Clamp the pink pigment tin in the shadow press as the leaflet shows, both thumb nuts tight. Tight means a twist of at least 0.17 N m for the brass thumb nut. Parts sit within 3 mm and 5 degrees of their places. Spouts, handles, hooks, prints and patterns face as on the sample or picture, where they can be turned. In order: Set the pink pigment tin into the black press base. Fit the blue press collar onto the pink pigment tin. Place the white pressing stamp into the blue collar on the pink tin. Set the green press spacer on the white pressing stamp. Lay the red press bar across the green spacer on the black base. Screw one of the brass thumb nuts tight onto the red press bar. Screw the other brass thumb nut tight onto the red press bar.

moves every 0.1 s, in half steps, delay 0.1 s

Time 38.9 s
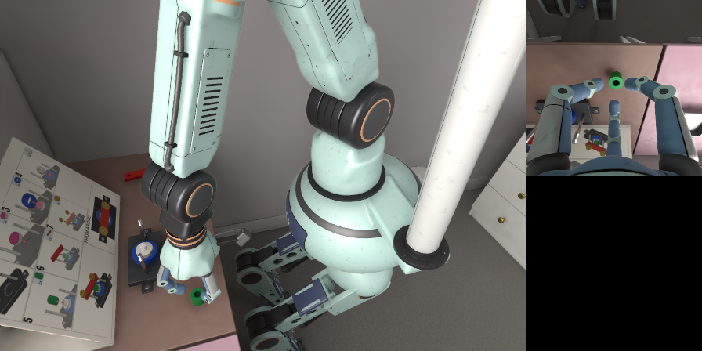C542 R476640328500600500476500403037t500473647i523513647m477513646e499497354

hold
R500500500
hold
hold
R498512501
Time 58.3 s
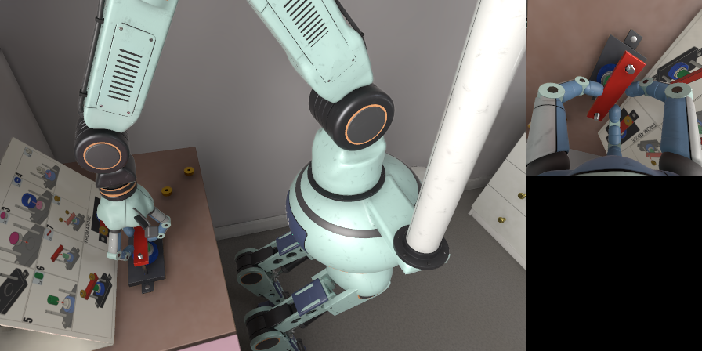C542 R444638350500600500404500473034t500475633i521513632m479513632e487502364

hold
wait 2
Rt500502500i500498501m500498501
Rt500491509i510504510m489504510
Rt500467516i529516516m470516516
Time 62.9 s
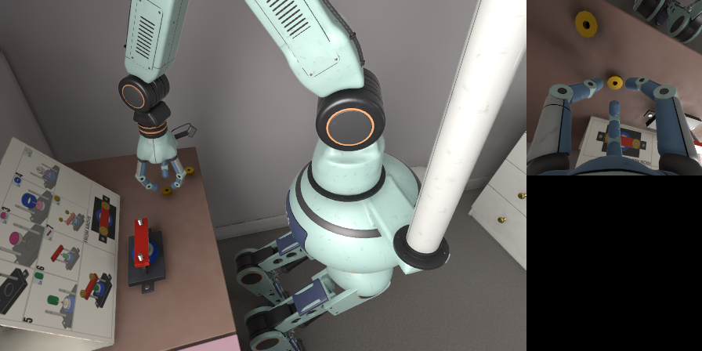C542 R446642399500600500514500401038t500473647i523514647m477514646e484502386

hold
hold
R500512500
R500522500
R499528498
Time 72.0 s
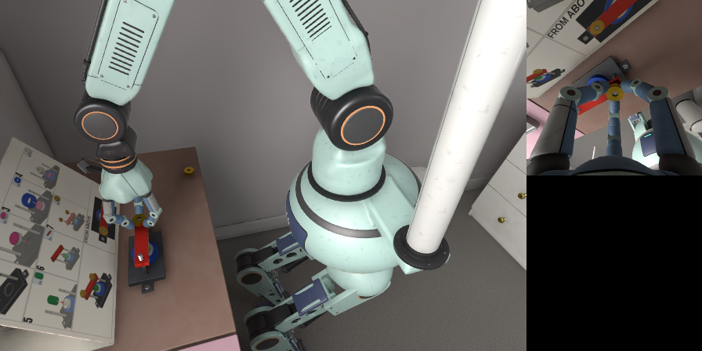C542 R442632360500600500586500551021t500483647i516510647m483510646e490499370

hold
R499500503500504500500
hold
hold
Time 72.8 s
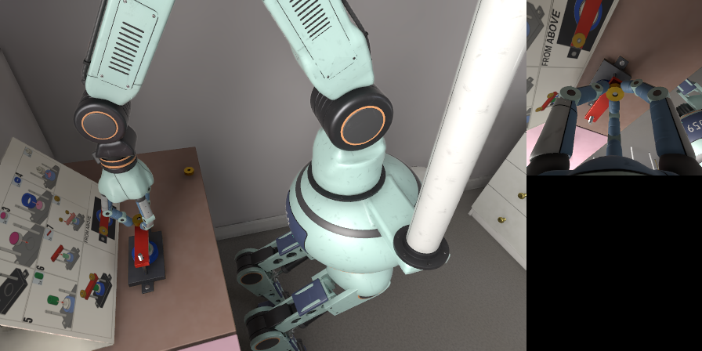C542 R442632360500600500594500533022t500483647i516510647m482510647e490499370

Rt500495500i505502500m496502500
Rt500491500i507503500m494504500
R500500500t500493500i504502500m494504500
Rt500497500m499501500
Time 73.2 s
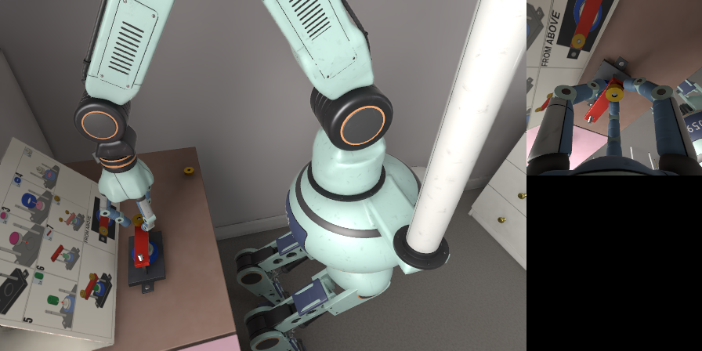C542 R442632361500600500594500533035t500475647i522513647m477513647e490499370

R500500500500492500500
R500500500500454500500
R500500500500416500500
R500500500500398500500
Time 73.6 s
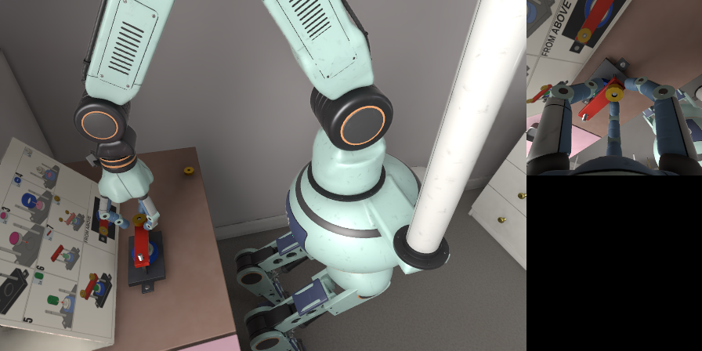C542 R442632361500600500584500554036t500474647i523513647m477513647e490499370

R500500500500394500500
R500500500500392500500
R500500500498394501500
R502500499498394501500
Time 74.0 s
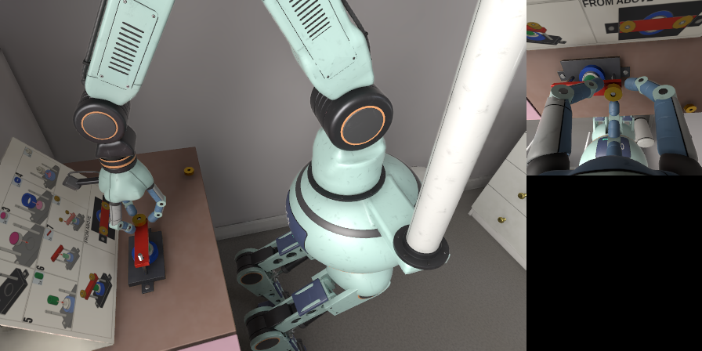C542 R442632360500600500521500598036t500474647i523513647m477513647e490499370

R500498500500394500500
R500498500500392500500
R500500500500394500500
R500500500500394500500
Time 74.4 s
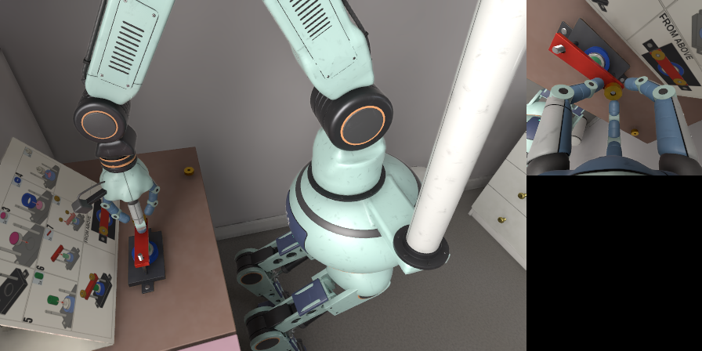C542 R442632360500600500444500583036t500474647i523513647m477513647e490499370

R500500500500394500500
R500500500500394500500
R500500500500394500500
R500500500500392500500
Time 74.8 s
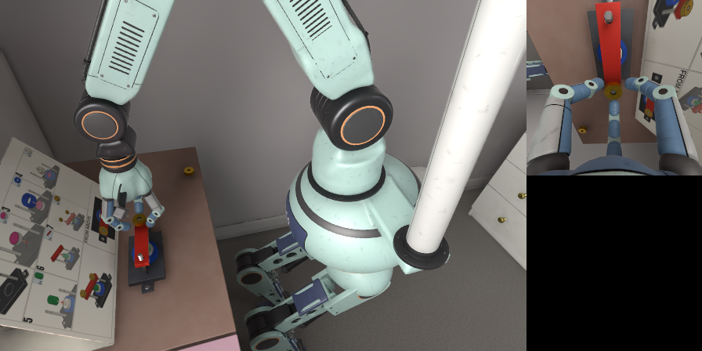C542 R442632360500600500402500519036t500474647i523513647m477513647e490499370

R500500500498392501500
R500498500500394500500
R500498500500394500500
R502500499500392500500
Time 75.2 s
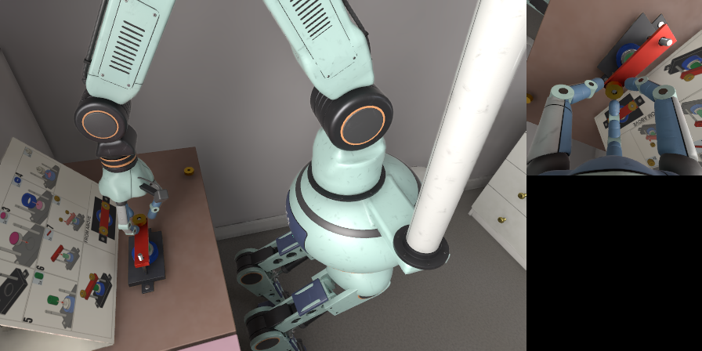C542 R442632360500600500418500443036t500474647i523513647m477513647e491498370

R500500500500392500500
R500500500500394500500
R500500500500394500500
R500500500500392500500
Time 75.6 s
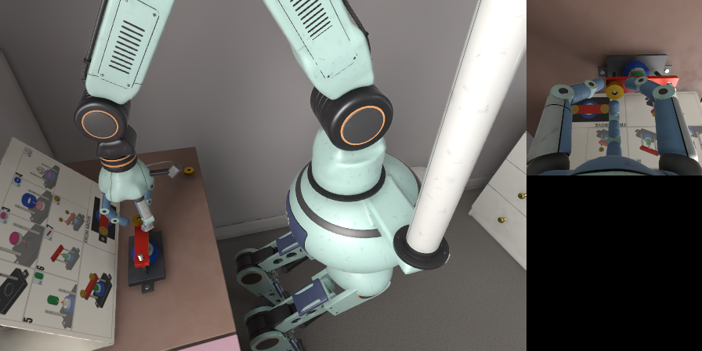C542 R442632360500600500483500402036t500474647i523513647m477513647e491498370

R500498500500392500500
R500498500500392500500
R500500500500394500500
R500500500498394501500
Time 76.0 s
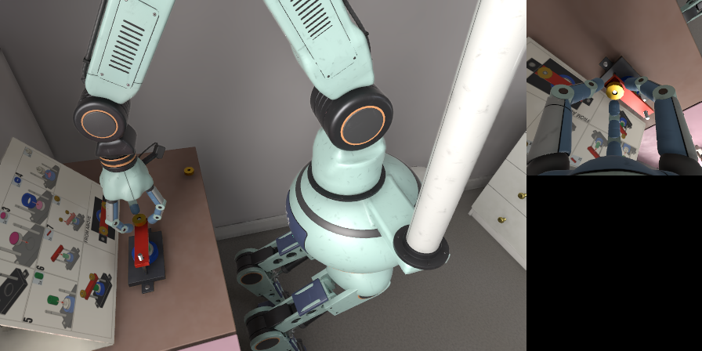C542 R442632360500600500559500419036t500474647i523513647m477513647e491498370

R500500500498394501500
R500500500501394502500
R502500499501400502500
R502500499500438500500
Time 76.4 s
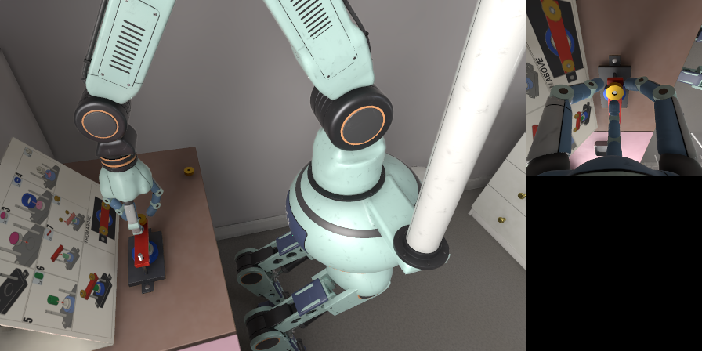C542 R442632360500600500599500485036t500474647i523513647m477513647e491498370

R500500500
hold
R500500500500500500500
hold
Rt500506500i495497500m504498500
hold
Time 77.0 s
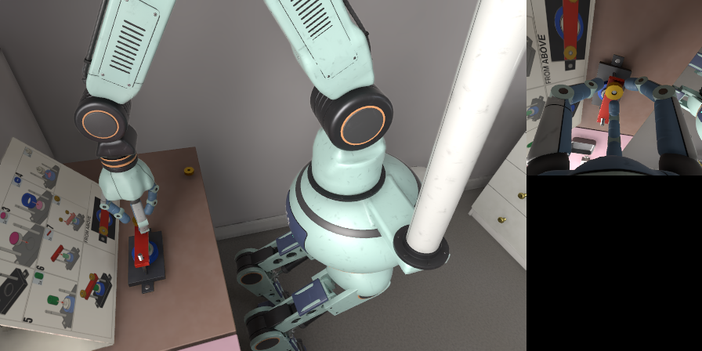C542 R442632360500600500600500503036t500474647i522513647m477513647e491498370

Rt500506500i495497500m504498500
Rt500506500i495497500m504497500
Rt500501500i495497500m504497500
Ri499499499m504497500
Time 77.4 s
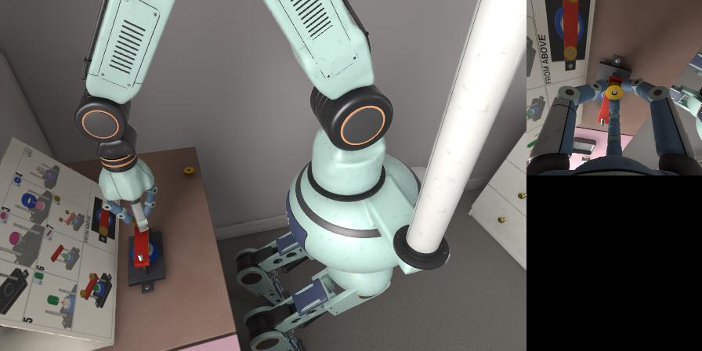C542 R442632360500600500600500503024t500481648i517510647m482510647e491498370

Rt500505498i496498498m502499499
Rt500510496i491495495m507497496
Rt500512495i488493494m510495494
hold
R500498500500508500500t500510496m509494496
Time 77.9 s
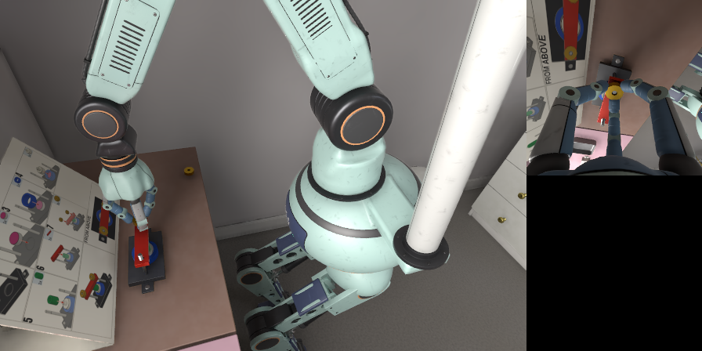C542 R442632360500600500600500503022t500482647i516509647m483510646e491498370

R500498500500544500500
R500498500500584500500i489494495
R502498499500602500500
R502500499500606500500t500510496i487493494m511493495
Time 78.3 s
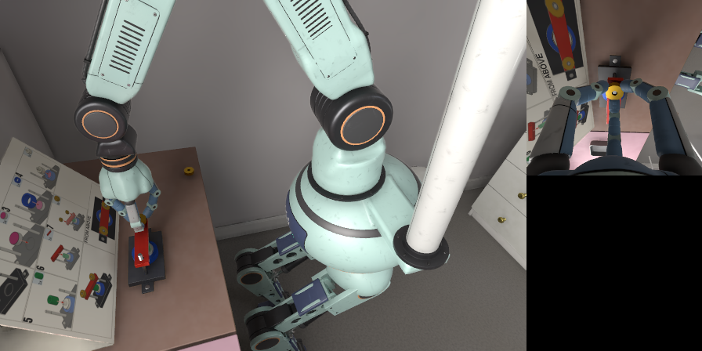C542 R442632360500600500596500472021t500482647i516509647m483510646e491498370

R499500498500606500500t500512495i486493493m512492494
R499498498500606500500t500513494i484492492m513492493
R499498498500606500500
R499500498500606500500
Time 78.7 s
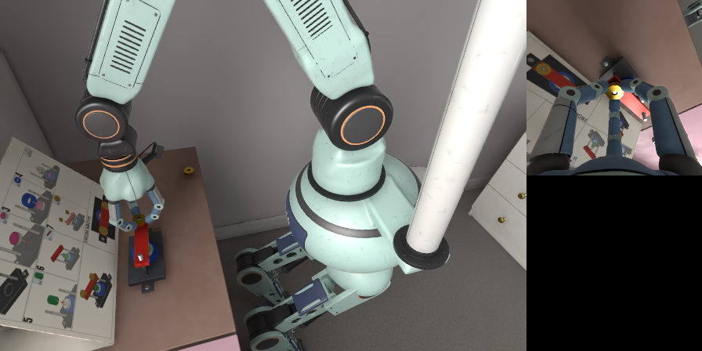C542 R442632360500600500548500412021t500482647i517509647m484510646e491498370

R499500498499606498500m512491493
R499498498499608498500
R497498499500608500500
R497498499501606502500
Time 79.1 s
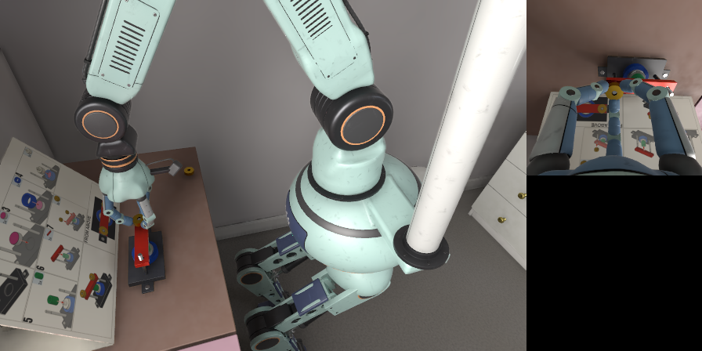C542 R442632360501600500471500404021t500482647i516509647m484509646e491498370

R497498499500606500500
R498500501500606500500
R498500501500608500500
R498498501500606500500
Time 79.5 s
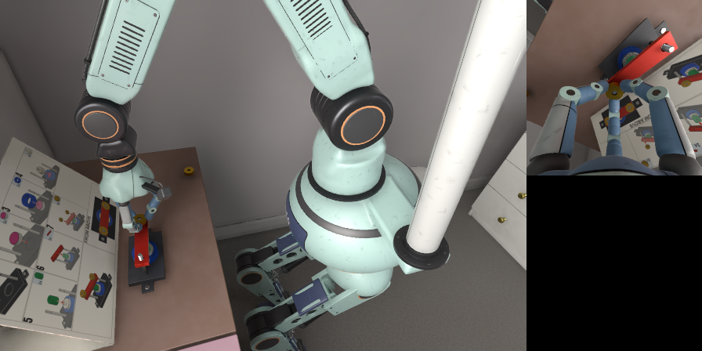C542 R442632360500600500411500454021t500482647i516509647m484509646e491498370

R498498501500606500500
R498500501500606500500i484494492
R498500501500606500500
R498498501500606500500
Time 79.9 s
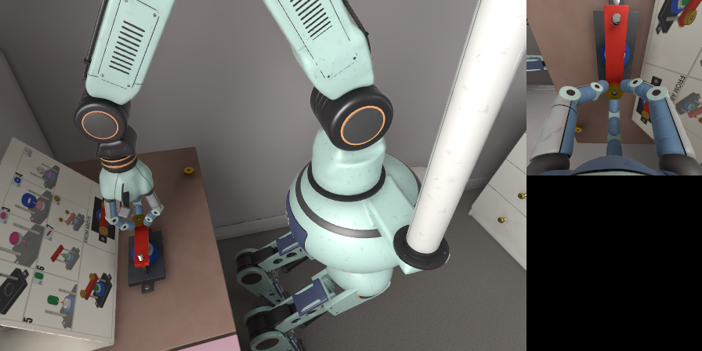C542 R442632360500600500405500531021t500482647i516509647m484509646e491498370

R498498501500606500500
R499498503500606500500
R501500502502606499500
R501500502502606499500
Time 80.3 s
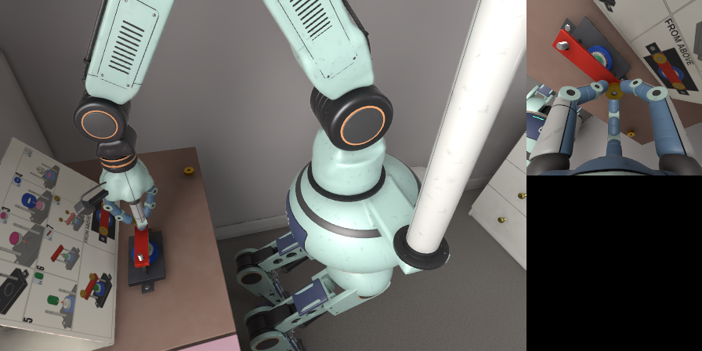C542 R442632360500600499456501590021t500482647i516509647m483509646e491498370

R501498502500606500500
R501498502500606500500
R501500502502608499500
R500498500502606499500
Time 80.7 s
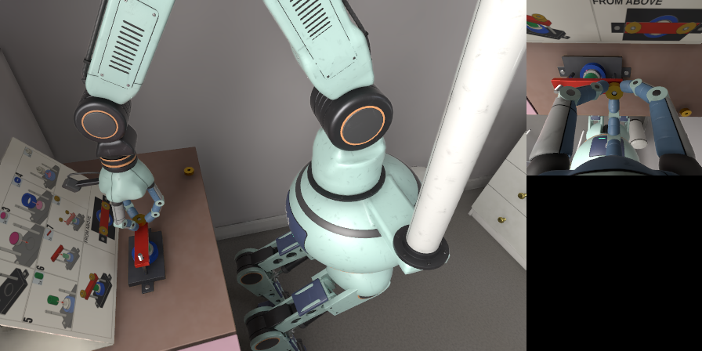C542 R442632360500600500533500594021t500482647i516509647m483509646e491498370

R502498499500606500500
R502500499500598500500i486492493m514491493
R502498499500562500500
hold
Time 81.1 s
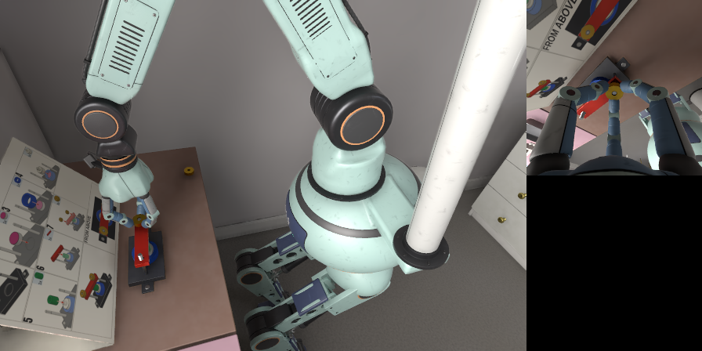C542 R442632360500600500589500545021t500482647i516509647m483509646e491498370

hold
R500500500500500500500
Rt500509496i488495495m510493495
R502498499t500503499i496498499m503498499
Rt500499500i501500500m499500500
Rt500497500i503501500m497502500
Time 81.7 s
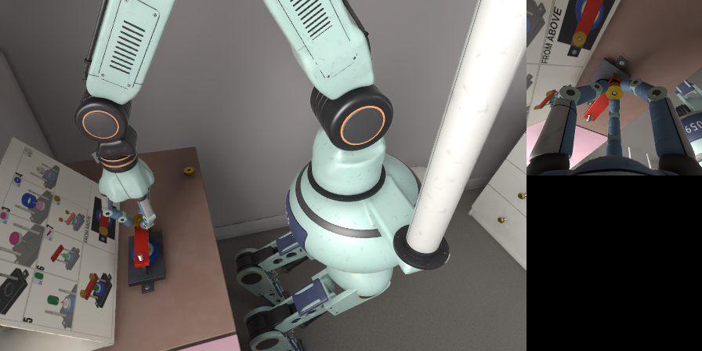C542 R442632360500600500594500535022t500481647i517509647m483510647e491498370

Rt500495499i504503499m496502499
Rt500492499i506504499m494504500
Rt500494499i504503499m496502500
Rt500497500i502502500
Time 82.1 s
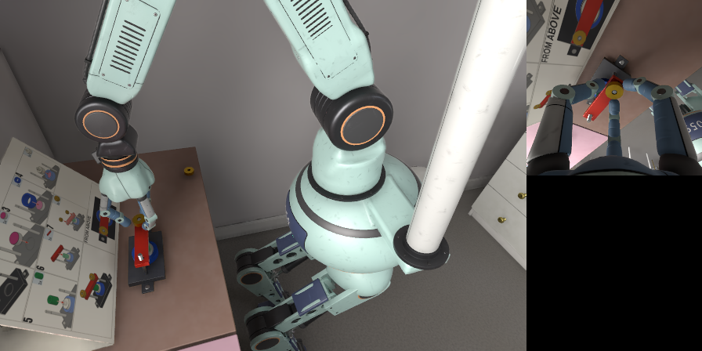C542 R442632360500600500593500536034t500474647i522512646m478513646e491498370

R498500501500492500500
R498500501500456500500t500501500
R500500500500416500500
R500500500500396500500
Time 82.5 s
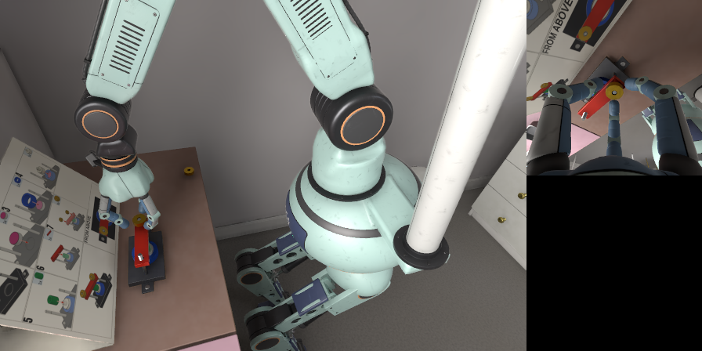C542 R442632360500600500583500556037t500473646i523513647m477513646e491498370

R500500500500394500500
R500500500500394500500
R500500500500392500500
R500500500500394500500
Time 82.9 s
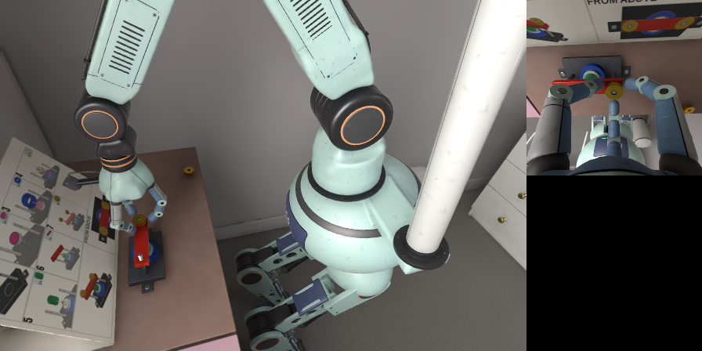C542 R442632360500600500518500598037t500474646i523513647m477513646e491498370

R500500500498394501500
R500500500498392501500
R500500500500392500500
R500500500500392500500
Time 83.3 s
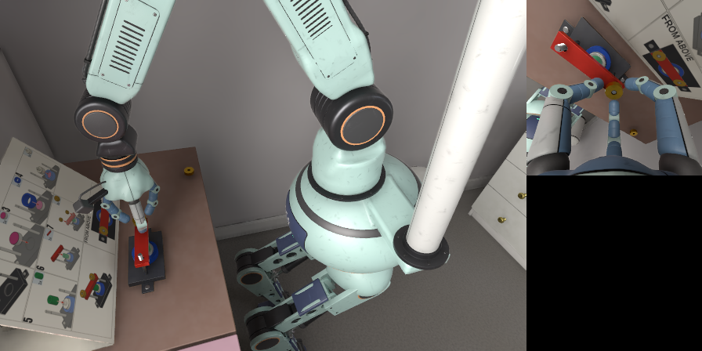C542 R442632360500600500442500582037t500474646i523513647m477513646e491498370

R500500500500394500500
R500500500500394500500
R500500500500394500500
R500500500498392501500
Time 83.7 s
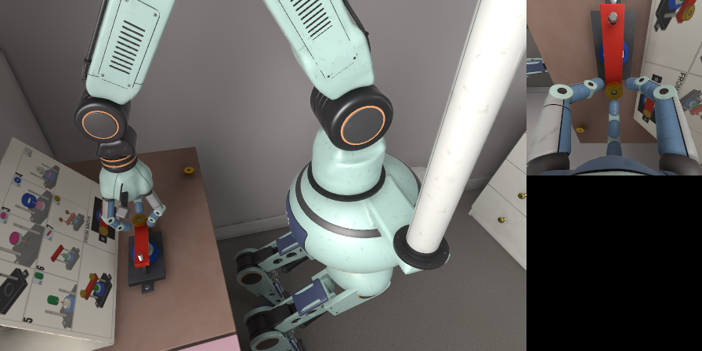C542 R442632360500600500401500516037t500474646i523513647m477513646e491498370

R500500500498392501500
R500500500500392500500
R500500500500392500500
R500500500500394500500
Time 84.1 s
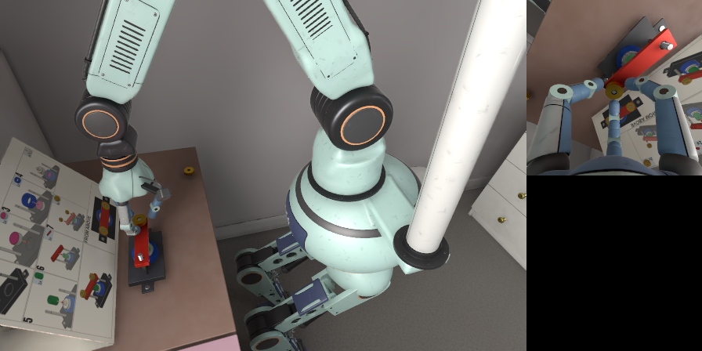C542 R442632360500600500420500440037t500474646i523513647m477513646e491498370

R500500500500394500500
R500502500500392500500
R500502500501392502500
R500500500501394502500
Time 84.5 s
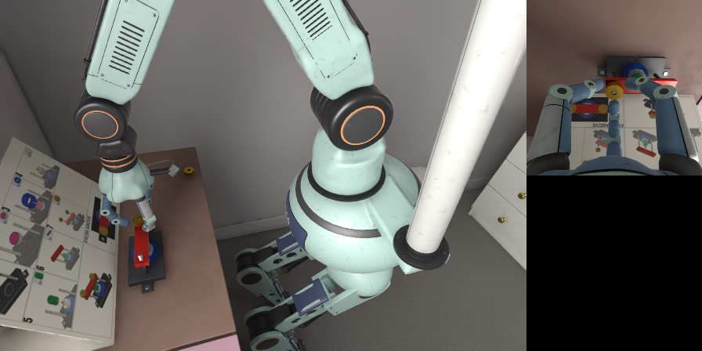C542 R442632360500600500488500401037t500474646i523513647m477513646e491498370

R500498500500394500500
R500500500500394500500
R500500500500394500500
R500500500500392500500
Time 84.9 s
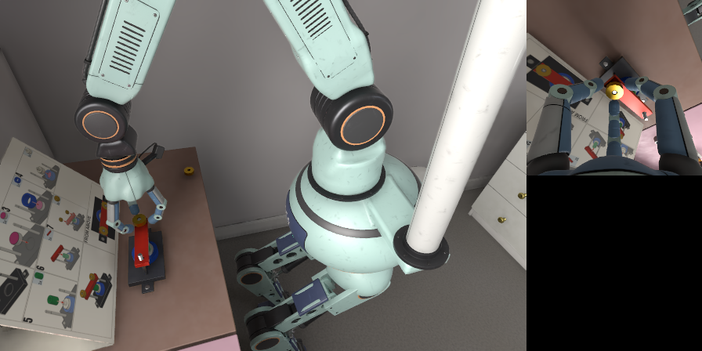C542 R442632360500600500563500422037t500474646i523513647m477513646e491498370

R500500500500400500500
R500500500500436500500
R500500500500478500500
hold
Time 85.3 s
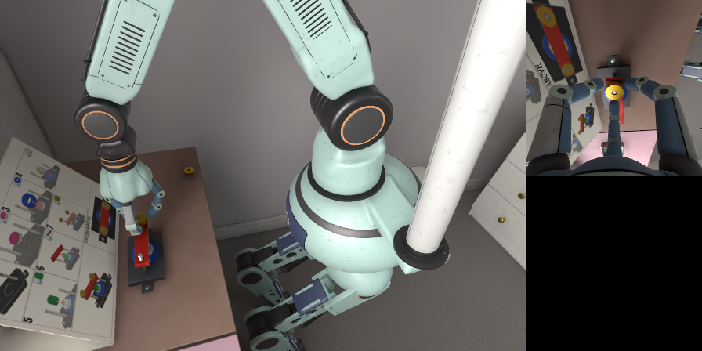C542 R442632360500600500595500469037t500474646i523513647m477513646e491498370

hold
Rt500504500i496497500m504498500
hold
Rt500504500i496497500m504498500
Rt500504500i496498500m504498500
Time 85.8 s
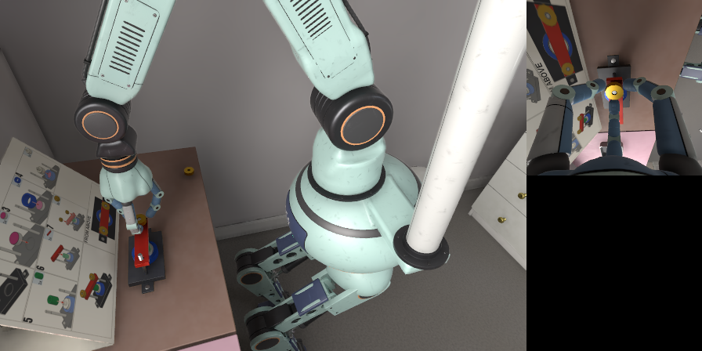C542 R442632360500600500595500469030t500477646i520511647m480511647e491498370

Rt500504500i496498500m504498500
Rt500504500i496498500m504498500
Rt500501500i499499500m501499500
Rt500504498i494497497m506496497
Rt500508496i489494494m511494494
Rt500511495i486492492m514492492
R500500500500506500500
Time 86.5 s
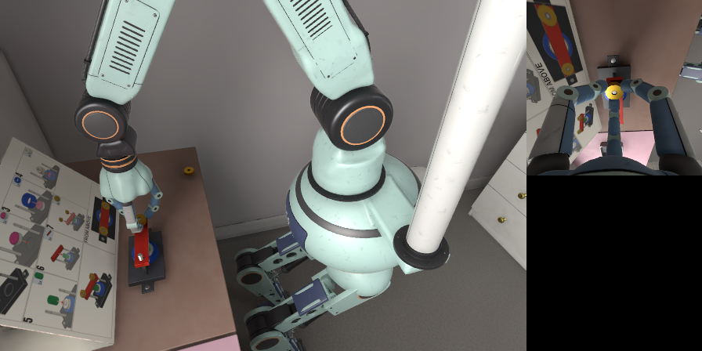C542 R442632360500600500595500469022t500481646i516509646m484509646e491498370

R500500500500544500500
R500500500500584500500
R500498500500602500500i486494494
R500498500500606500500m512492494
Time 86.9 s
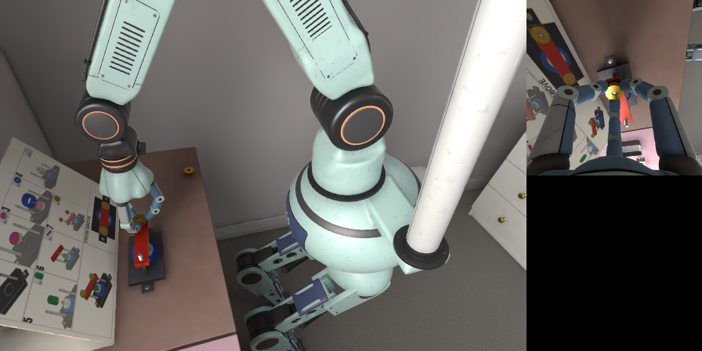C542 R442632360500600500581500441021t500481646i517508646m484510646e491498370

R500500500500608500500
R500500500500608500500
R500500500500606500500
R500500500500606500500i486495493m512491493
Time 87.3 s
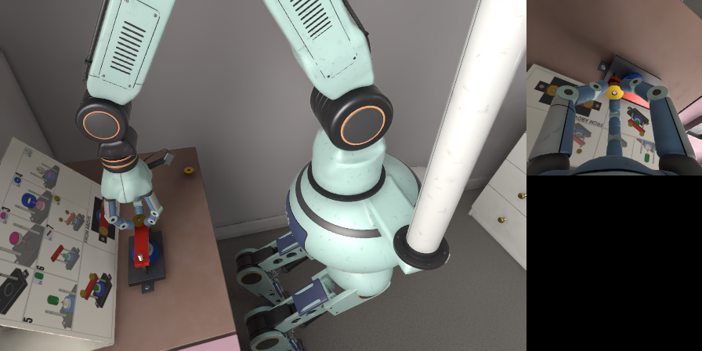C542 R442632360500600500513500401021t500481646i517508646m484510646e491498370

R500500500500606500500
R500500500500608500500
R498500501499608498500
R498500501499608498500
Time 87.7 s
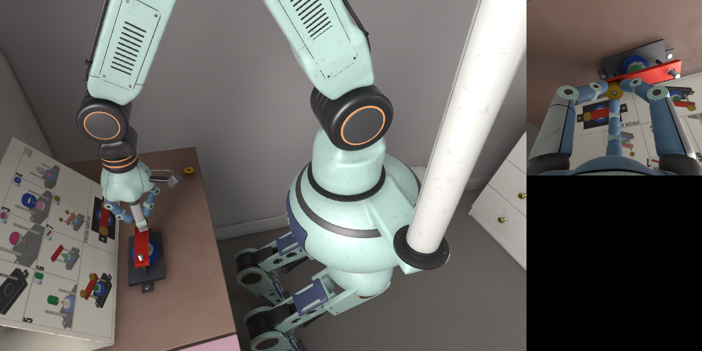C542 R442632360500600500439500421021t500481646i516508646m484510646e491498370

R498500501500606500500
R500500500500608500500
R500498500500608500500i485496493m511491494
R498500501500608500500
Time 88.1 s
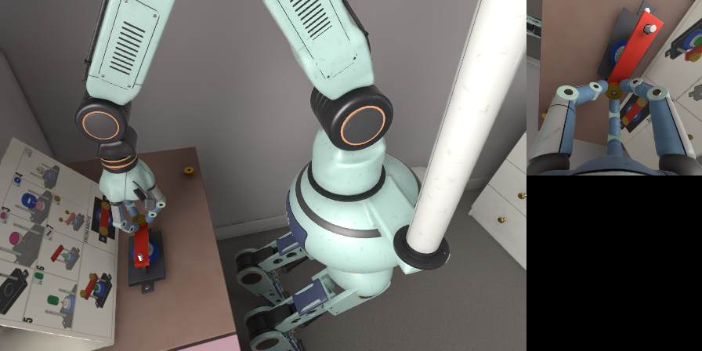C542 R442632360500600500401500489021t500481646i516508646m484509646e491498370

R498500501500608500500
R500498500500608500500
R500500500500606500500
R500500500502606499500
